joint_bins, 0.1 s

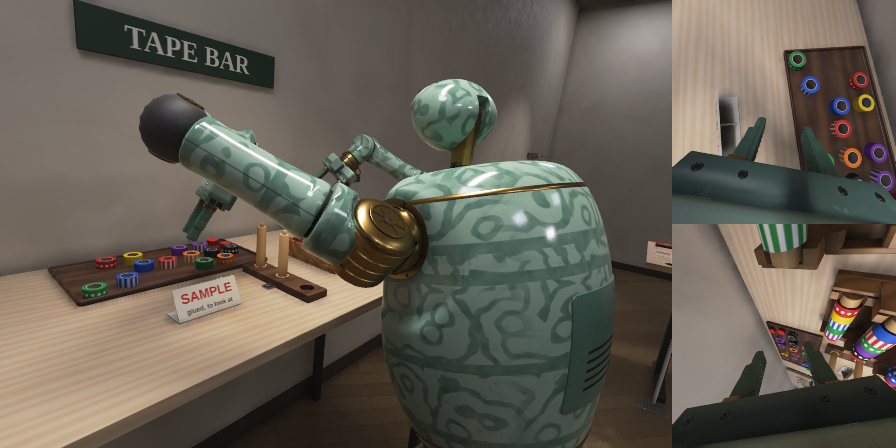R joints 104 28 -58 69 -110 90 80, 699 -92 187, 29 66 -69, -83 -18 -53, 52. L joints 146 45 -123 103 -132 125 84, 547 352 131, 7 50 -87, 98 -17 -2, 50. Torso joints 171. Base. Camera -224 604 345, 74 -63 -22, -63 -77 8

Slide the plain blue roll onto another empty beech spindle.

128 128 128 128 128 128 128 121 118 123 129 108 128 119 121 115 128 128 128 128
